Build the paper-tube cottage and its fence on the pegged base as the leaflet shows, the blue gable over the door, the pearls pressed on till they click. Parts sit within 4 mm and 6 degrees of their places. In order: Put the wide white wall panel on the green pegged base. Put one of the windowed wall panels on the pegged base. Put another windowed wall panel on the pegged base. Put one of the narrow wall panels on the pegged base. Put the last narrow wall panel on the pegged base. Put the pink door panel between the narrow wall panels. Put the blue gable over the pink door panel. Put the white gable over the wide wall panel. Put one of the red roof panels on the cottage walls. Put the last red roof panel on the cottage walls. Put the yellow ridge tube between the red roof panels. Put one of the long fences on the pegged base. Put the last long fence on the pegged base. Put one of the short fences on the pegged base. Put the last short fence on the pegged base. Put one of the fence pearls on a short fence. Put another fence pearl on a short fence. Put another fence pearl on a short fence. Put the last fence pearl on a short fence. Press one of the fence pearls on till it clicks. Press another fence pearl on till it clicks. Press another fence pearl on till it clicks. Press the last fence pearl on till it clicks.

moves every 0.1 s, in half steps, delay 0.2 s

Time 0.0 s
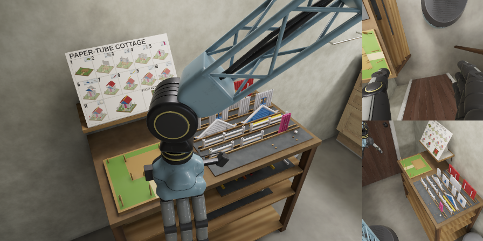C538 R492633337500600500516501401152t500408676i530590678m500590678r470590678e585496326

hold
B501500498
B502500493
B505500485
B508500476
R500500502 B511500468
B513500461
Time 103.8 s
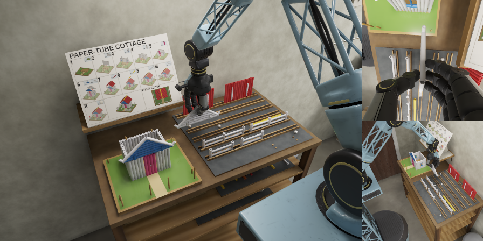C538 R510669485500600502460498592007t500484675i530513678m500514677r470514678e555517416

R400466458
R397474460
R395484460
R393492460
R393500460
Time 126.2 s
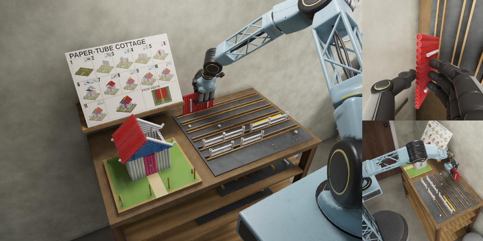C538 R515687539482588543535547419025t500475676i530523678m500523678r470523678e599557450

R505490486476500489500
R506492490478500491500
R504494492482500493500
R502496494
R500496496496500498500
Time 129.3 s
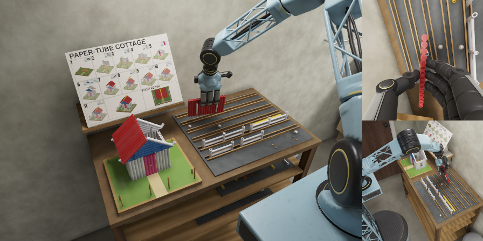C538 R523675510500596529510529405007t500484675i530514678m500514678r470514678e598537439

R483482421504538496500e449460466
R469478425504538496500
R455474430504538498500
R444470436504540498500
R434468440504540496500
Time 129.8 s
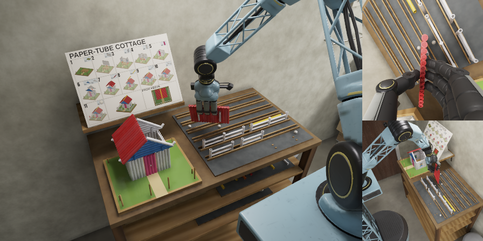C538 R521671489512594531479533408007t500484675i530514678m500514678r470514678e585524429

R422464447504538496500e429496486
R412464451504538496500e430504488
R410462451504538498500e428508489
R408462451504538498500e425510485
R408460451504538498500e425510485
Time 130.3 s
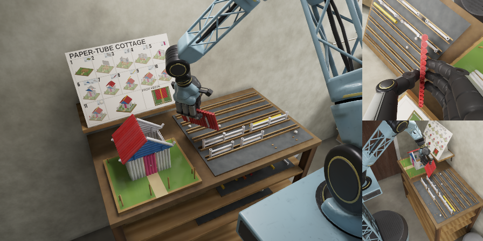C538 R504662474523593529450537422007t500484675i530514678m500514678r470514678e567520423

R410462453504538496500e425514485
R410460455506538496500e425518485
R410462453506536498500e427520485
R416466457506534498500e433520484
R429472463504530498500
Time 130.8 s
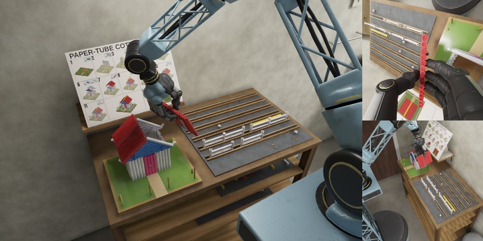C538 R483653463533591524430541442007t500484675i530514678m500514678r470514678e549523419

R451494476502520498500
R474514487502510500500
R492516496
R498506498
R502500498500500500500
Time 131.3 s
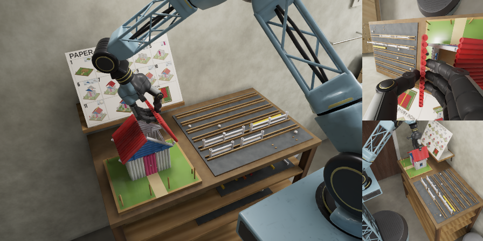C538 R466648453540590518418544463007t500484675i530514678m500514678r470514678e535528417

R502500500
hold
R498504498500500502500
R496506494500502502500
R496508494500502502500
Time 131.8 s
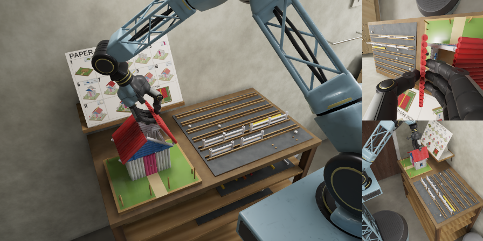C538 R465649453540590518418544464007t500484675i530514678m500514678r470514678e535529417

R496510496
R498512498500500502500
R500512500
R500508500
hold
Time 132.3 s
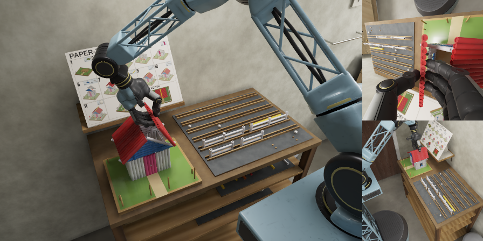C538 R464652452538591518417542464007t500484675i530514678m500514678r470514678e534529417

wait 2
Rt500507497i500496498m500496498r500496498
Rt500501500i500499500m500499500r500499500
Rt500499500i500501500m500501500r500501500
hold
Rt500499500i500501500m500501500r500501500
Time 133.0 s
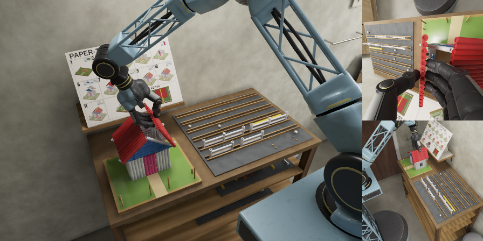C538 R464652452538591518417542464008t500483675i530514678m500514678r470514678e534530417

Ri500501500m500501500r500501500
Rt500496500i500504500m500504500r500504500
Rt500492500i500507500m500507500r500507500
Rt500493500
Rt500496500
hold
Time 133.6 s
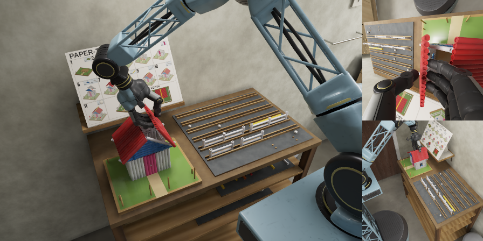C538 R464652452538591518417542464019t500477676i530520678m500520678r470520678e534530417

hold
R500500500498500502500
R496498498496500506500
R492498496494500512500
R490498494495500514500
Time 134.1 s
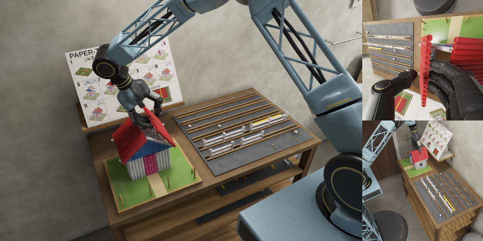C538 R464652452538591517416541464025t500475676i530523678m500523678r470523678e534530417

R490500494495500514500
R490500496495500514500
R490502496493500514500
R492500496493500514500
R490500496495500514500
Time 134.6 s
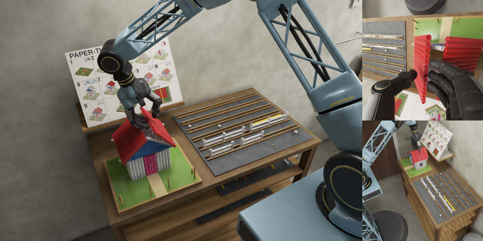C538 R461652451527596513412530462025t500475676i530523678m500523678r470523678e539528419

R490500494495500514500e526498513
R490498494494500512500
R490496494494500510500
R488484494
R490470494
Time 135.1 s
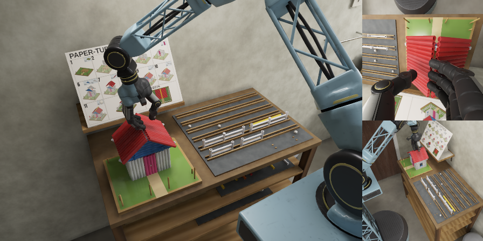C538 R458653449516598508410518461025t500475676i530523678m500523678r470523678e545527421

R492456498
R496450498
R498456498
R500474500
hold
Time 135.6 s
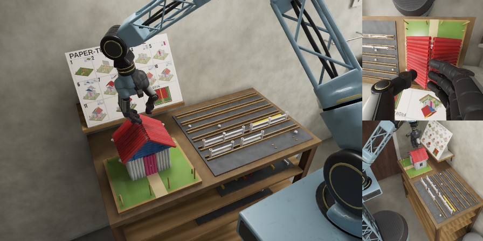C538 R456645448514599507409516461025t500475676i530523678m500523678r470523678e547524419

hold
hold
hold
R522508513500502502500t500499500i500501500m500501500r500501500
R547518528500504502500t500496500i500504500m500505500r500505500
R576528543500506504500t500492500i500508500m500508500r500508500e553494518
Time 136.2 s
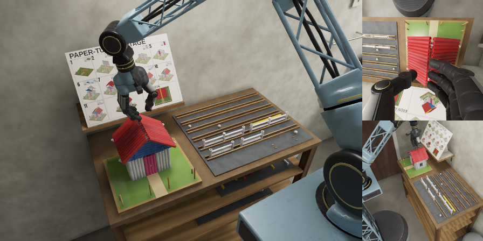C538 R456641448514599507409516461025t500475676i530523678m500523678r470523678e547523418

R586532549498506504500t500489500i500510500m500510500r500510500e563496522
R590536555498506506500t500488500i500512500m500511500r500511500e567496520
R590538555498508506500t500488500i500512500m500512500r500512500e563498518
R590542553498510506500t500488500i500512500m500512500r500512500e563500518
R588544551498512508500t500488500i500512500m500512500r500512500e565504520
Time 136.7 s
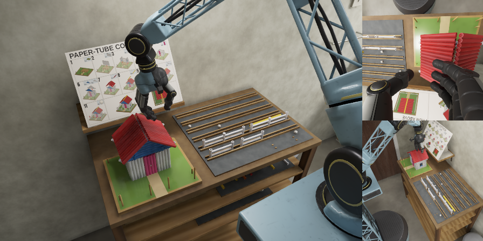C538 R473648459511599506407513465044t500465676i530533678m500533678r470533678e560521422

R588546551498514510500t500487500i500512500m500512500r500512500e567506520
R588548551498514512500t500487500i500512500m500512500r500512500e567510522
R586548549498514512500t500487500i500512500m500512500r500512500e565514522
R586550549498516512500t500487500i500512500m500512500r500512500e565518524
R586550549498516512500t500487500i500511500m500512500r500512500e567522524
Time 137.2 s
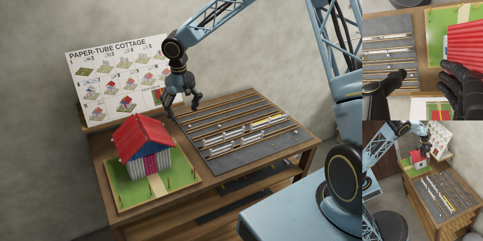C538 R496660472504600504403505475079t500448676i530551679m500551679r470551679e576523427

R586550551498516512500t500487500i500511500m500511500r500511500e567524524
R586550551498516510500t500487499i500511499m500511499r500511499e569528522
R586550551498516510500t500488499i500510499m500510499r500510499
R586548549498516512500t500492500
R586548551498514512500t500496500i500504500
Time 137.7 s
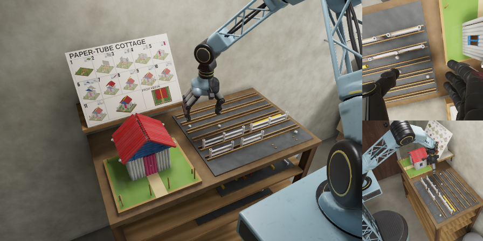C538 R518673485494600502401495488115t500430676i530568679m500568679r470568679e593528433

R586550551498514512500
R586550551500516512500
R586550549500516512500e579550515
R582548547498514510500e579554513
R567540540498512508500e564548510
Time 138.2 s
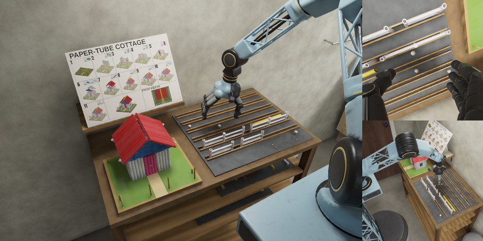C538 R539686497484599502401484502128t500423676i530575678m500575678r470574678e612539438

R547528528500510506500
R522512513
R508504504
R500500500500500500500
hold
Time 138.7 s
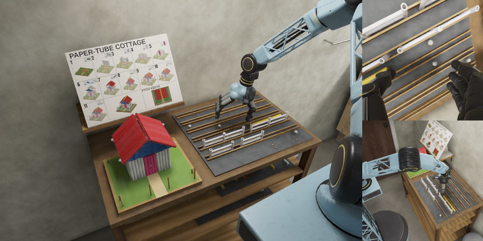C538 R554694506478597503403478511128t500423676i530575678m500575678r470575678e626549440

R500504500
R498520498
R498540496
R498550496
R500548498
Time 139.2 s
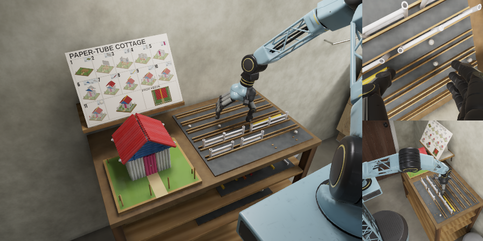C538 R554696506478597503403478511128t500423676i530575678m500575678r470575678e626550441

R508530502
R520510507
R537500517
R551500522
R563500530
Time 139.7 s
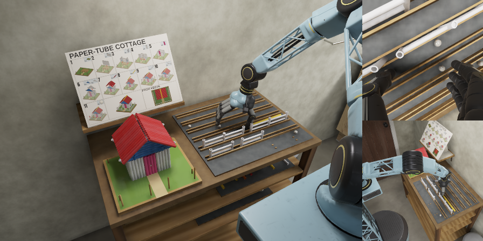C538 R555705506478597502403478511128t500423676i530575678m500575678r470575678e625556444

R571498533
R573498535e554524488
R573500533
R563502528
R547498522502500500500
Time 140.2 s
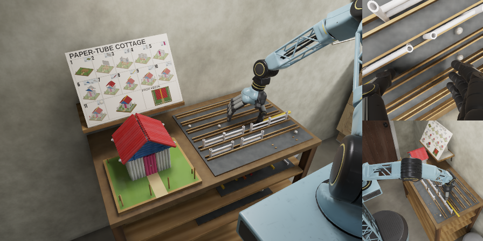C538 R572705513478597502403478511128t500423676i530575678m500575678r470575678e636560442

R520484511
R498470500
R492458496
R496458498
R500472500
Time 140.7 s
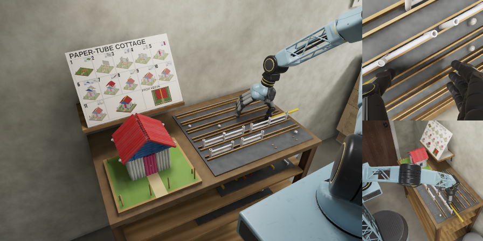C538 R581702518477597503403477511128t500423676i530575678m500575678r470575678e642561439

hold
R500500500
hold
R504498500t500505500i500498500m500498500r500498500
R518494505498508498500t500508500i500495500m500494500r500494500
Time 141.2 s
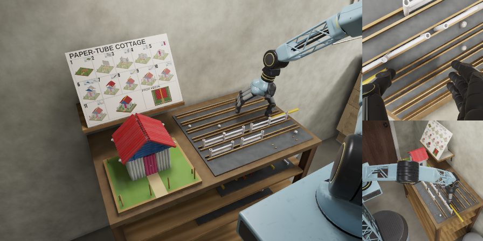C538 R580696517478597503403478511128t500423676i530575678m500575678r470575678e642557438

R536488511498518496500t500511500i500491500m500491500r500491500
R555480516496528494500t500510500i500489500m500489500r500489500
R565476518496534494500i500489500m500489500r500489500e505478486
R569476520494536494500t500505500i500489500m500488500r500488500
R571478520494536494500t500505500i500489500m500488500r500488500
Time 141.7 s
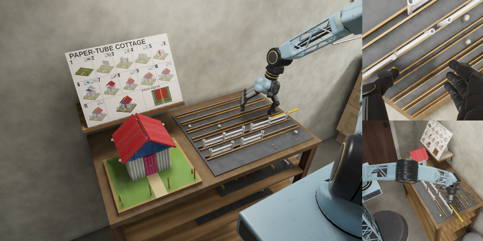C538 R587694519480598504405480522110t500433676i530567678m500566678r470566678e642554436

R569482520494536492500t500506500i500488500m500488500r500488500
R569488520496536492500t500508500i500488500m500489500r500489500
R569496520496536492500t500509500i500488500m500489500r500489500
R571502520496536492500t500509500i500488500m500488500r500488500
R569510520496536492500t500509500i500488500m500488500r500488500
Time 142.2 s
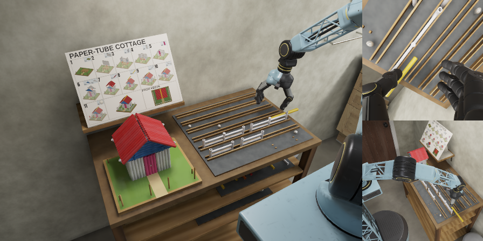C538 R603689524486599504414486549088t500439676i530552678m500550678r470550678e642550434

R569516520496536492500t500510500i500488500m500488500r500488500e498518512
R567526520494536492500t500511500i500488500m500489500r500489500
R569530520494536492500t500512500i500488500m500489500r500489500
R565534520496536492500t500512500i500495500m500496500r500496500
R563532518496534492500t500512500i500495500m500495500r500496500
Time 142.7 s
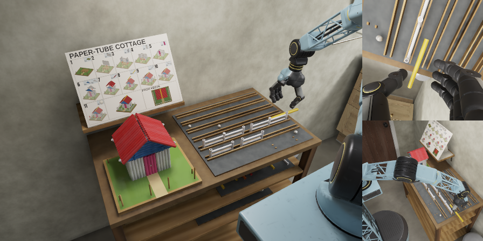C538 R623692529494600503436494577055t500453676i530532678m500532678r470532678e641553436

R553528514498528494500t500512500
R536522511498520496500t500502500m500499500
R518510505500510496500t500511496i500493498m500493498r500492498
Rt500502500i500499500m500499500r500499500
R500498500t500504500i500501500
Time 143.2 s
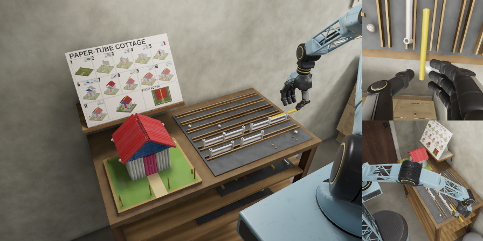C538 R636699533499600500457499590033t500468676i530525678m500525678r470525678e640561441

Rt500501502i500503501
R500504500t500508498i500497499m500496499r500496499
R500520502500498500500t500501500i500501500m500501500r500501500
R500538502500496500500
R500546502t500498501m500503501
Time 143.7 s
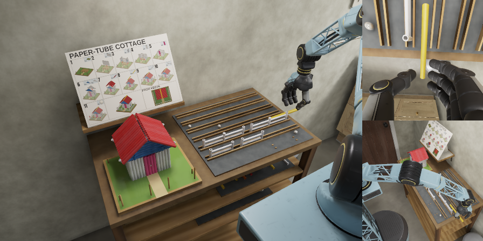C538 R638700534500600500460500592026t500474675i530523678m500523678r470523678e639562441

R500542502r500501501
R500526500
hold
hold
hold
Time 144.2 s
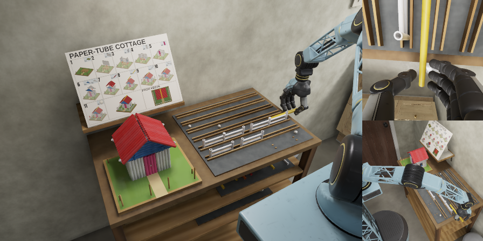C538 R638709534500600500458500591027t500474675i530524678m500524678r470524678e639568444

Rt500503501i500498501m500497500r500496500
Rt500504501i500496501m500495500r500495500
Rt500504500m500495500r500494500
Rt500506500i500494500m500495500r500494500
Rt500506500i500494500m500495500r500494500
